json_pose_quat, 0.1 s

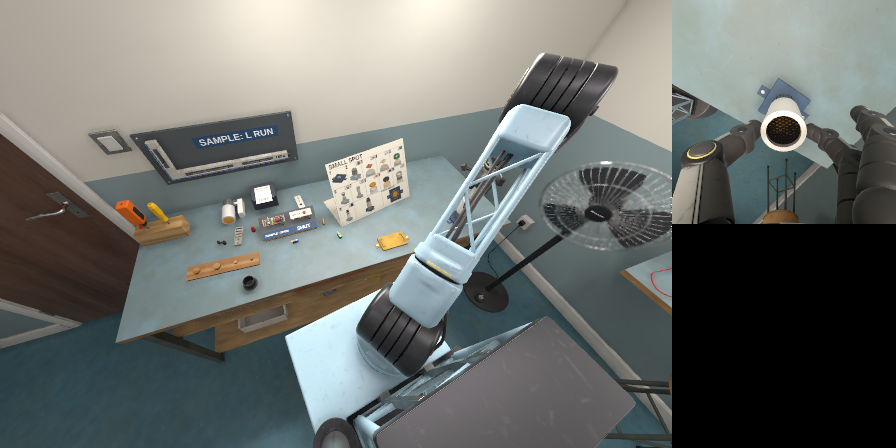R 379 -680 133, 0 -1 -100, 40 -92 1, 54, tips 0 -40 176, 30 95 175, 0 37 178, -30 99 175. Base. Camera 7 170 858, 55 -27 -79, -43 -90 0
{"arm": {"position": [0.379, -0.680, 0.133], "rotation": [0.003, 0.979, 0.202, -0.001], "gripper": 0.054, "thumb": [0.000, -0.040, 0.176], "index": [0.030, 0.095, 0.175], "middle": [0.000, 0.037, 0.178], "ring": [-0.030, 0.099, 0.175]}, "base": [0.000, 0.000, 0.000]}

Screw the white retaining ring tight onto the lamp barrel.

{"arm": {"position": [0.379, -0.679, 0.132], "rotation": [-0.001, 1.000, -0.015, 0.001], "gripper": 0.039, "thumb": [0.000, -0.027, 0.173], "index": [0.030, 0.095, 0.176], "middle": [0.000, 0.019, 0.174]}}
